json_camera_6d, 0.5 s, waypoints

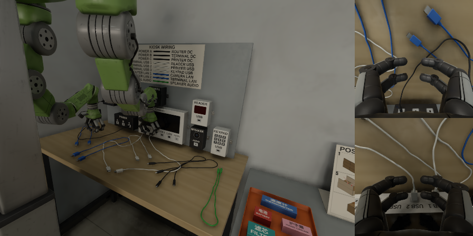R -176 101 1112, -3 94 34, -87 -19 45, 24, tips 19 -20 131, 18 20 130, -18 21 131, -18 -20 130. L -512 83 1093, -4 95 32, -85 -20 49, 25, tips 19 21 130, 18 -20 131, -18 -20 131, -18 20 131. Base. Camera 1336, 6 -96 -28
{"right": {"position": [-0.176, 0.101, 1.112], "rotation": [-0.492, 0.284, -0.823, -0.870, -0.193, 0.454], "gripper": 0.024, "thumb": [0.019, -0.020, 0.131], "index": [0.018, 0.020, 0.130], "middle": [-0.018, 0.021, 0.131], "ring": [-0.018, -0.020, 0.130]}, "left": {"position": [-0.512, 0.083, 1.093], "rotation": [-0.528, 0.256, -0.810, -0.848, -0.199, 0.490], "gripper": 0.025, "thumb": [0.019, 0.021, 0.130], "index": [0.018, -0.020, 0.131], "middle": [-0.018, -0.020, 0.131], "ring": [-0.018, 0.020, 0.131]}, "base": [0.000, 0.000, 0.000]}

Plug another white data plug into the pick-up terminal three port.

{"right": {"position": [-0.133, 0.124, 1.026], "rotation": [-0.512, 0.273, -0.815, -0.859, -0.193, 0.475], "gripper": 0.023, "thumb": [0.019, -0.019, 0.131], "index": [0.018, 0.018, 0.130], "middle": [-0.018, 0.018, 0.131], "ring": [-0.018, -0.018, 0.130]}, "left": {"position": [-0.397, 0.111, 1.039], "rotation": [-0.981, 0.045, -0.191, -0.195, -0.292, 0.936], "gripper": 0.026, "thumb": [0.019, 0.021, 0.131], "index": [0.018, -0.021, 0.131], "middle": [-0.018, -0.021, 0.131], "ring": [-0.018, 0.021, 0.131]}, "base": [0.000, 0.000, 0.000]}
